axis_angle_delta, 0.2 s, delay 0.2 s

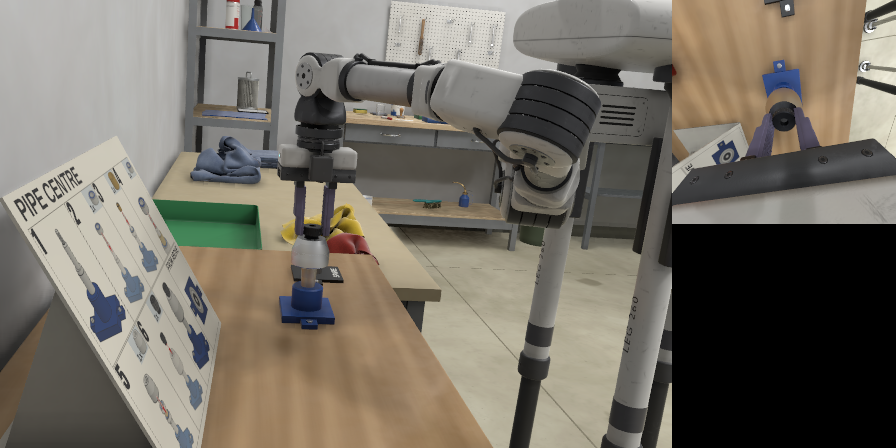R 596 13 139, -1 0 -100, -100 -6 1, 29. Base. Camera 728 1038 386, -16 -96 -23, -99 14 8

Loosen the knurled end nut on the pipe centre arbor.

position: 0.1 0.0 0.3; rotation: 0.08 -0.05 -1.00 0.3; gripper: 4.4
base: 0.0 0.0 0.0
